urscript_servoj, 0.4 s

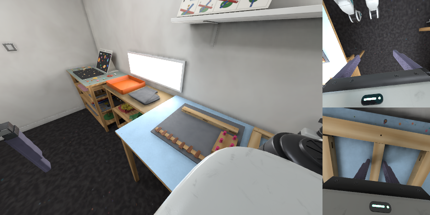R joints 96 134 -112 47 -81 74 1, -151 -770 823, 0 0 -100, -100 -3 0, 49. L joints 111 31 -88 99 -70 100 -110, 426 113 1088, 0 0 -100, 0 100 0, 128. Torso joints 366. Base. Head -45 35. Camera 132 -62 1352, 58 -58 -57, -71 -71 0
servoj([1.6835, 2.3303, -1.9555, 0.8203, -1.4155, 1.2947, 0.0252]) # right
rq_move(157) # right
servoj([1.9314, 0.5409, -1.5281, 1.7290, -1.2268, 1.7420, -1.9169]) # left
rq_move(0) # left
set_torso([0.366])
set_base([0.000, 0.000, 0.0000])
set_head([-0.7843, 0.6109])

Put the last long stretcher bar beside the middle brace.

servoj([1.5655, 2.3523, -1.8324, 0.9511, -1.4024, 1.3585, 0.1930]) # right
rq_move(143) # right
servoj([1.9354, 0.5387, -1.5258, 1.7237, -1.2229, 1.7468, -1.9183]) # left
set_torso([0.363])
set_base([0.000, 0.000, 0.0005])
set_head([-0.7831, 0.6111])
